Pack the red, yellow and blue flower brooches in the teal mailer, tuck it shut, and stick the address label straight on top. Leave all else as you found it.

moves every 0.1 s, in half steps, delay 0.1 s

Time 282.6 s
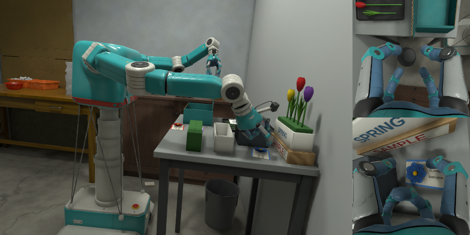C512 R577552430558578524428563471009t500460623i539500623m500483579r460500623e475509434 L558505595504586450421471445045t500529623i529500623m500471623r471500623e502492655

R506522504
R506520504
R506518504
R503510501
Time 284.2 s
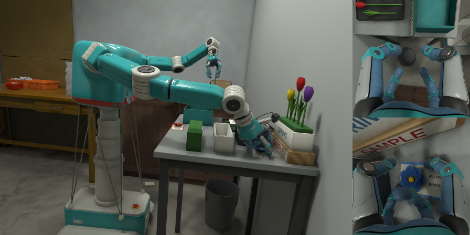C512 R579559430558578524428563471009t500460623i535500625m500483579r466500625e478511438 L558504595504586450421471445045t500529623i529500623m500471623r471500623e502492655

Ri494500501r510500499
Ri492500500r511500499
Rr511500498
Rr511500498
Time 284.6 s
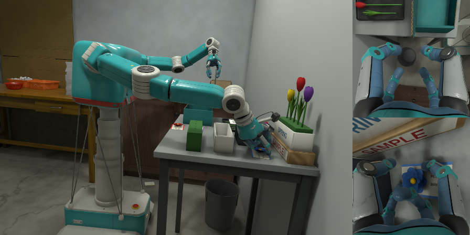C512 R579559431559577524428563471009t500460623i529500626m500483579r473500625e478511438 L558505595504586449421471445045t500529623i529500623m500471623r471500623e502492655

Ri495500500r512500497
Rr513500496
hold
Ri508500500r493500500
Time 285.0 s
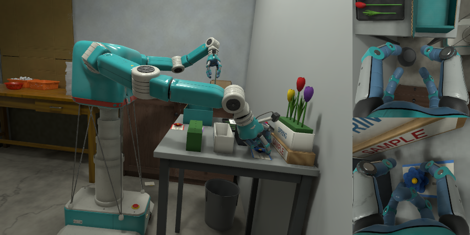C512 R579559431559577524428563471009t500460623i529500627m500483579r479500625e478511437 L558505595504586449421471445045t500529623i529500623m500471623r471500623e502492655

Ri509500499
hold
Ri511500499r490500500
Ri511500500r490500500
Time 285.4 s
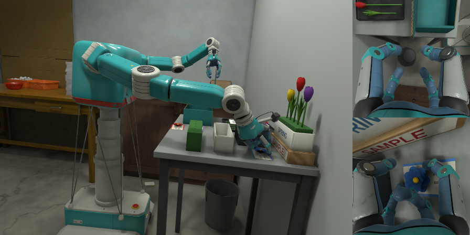C512 R579559431559578524428563471009t500460623i535500626m500483579r472500625e478511437 L558505595504586449421471445045t500529623i529500623m500471623r471500623e502492655

Ri508500501r493500500
Ri500500502
Ri494500502
Ri494500502
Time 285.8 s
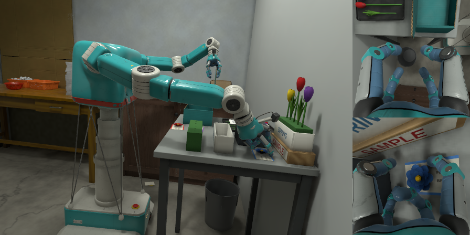C512 R579559430559578523428563471009t500460623i542500627m500483579r464500625e478511437 L558504595504586449421471445045t500529623i529500623m500471623r471500623e502492655

Ri492500501
Ri489500500
Ri486500498
Ri489500498
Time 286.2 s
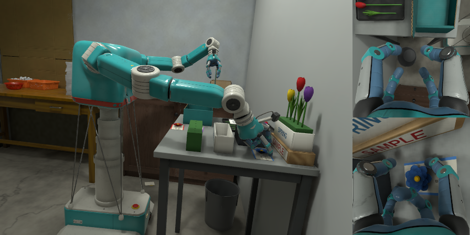C512 R579559430559577523428563471009t500460623i535500628m500483579r464500625e478511437 L558504595504586449421471445045t500529623i529500623m500471623r471500623e502492655

Ri495500498
Ri503500498
Ri507500499
Ri510500500
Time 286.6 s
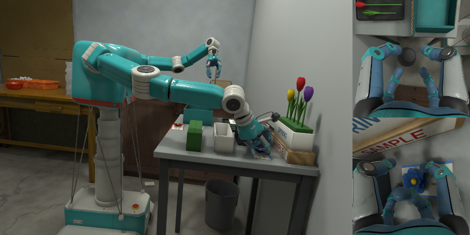C512 R579559430559578523428563471009t500460623i529500626m500483579r464500625e478511438 L558505595504586450421471445045t500529623i529500623m500471623r471500623e502492655

Ri515500501
Ri514500501
Ri509500501
Ri502500501
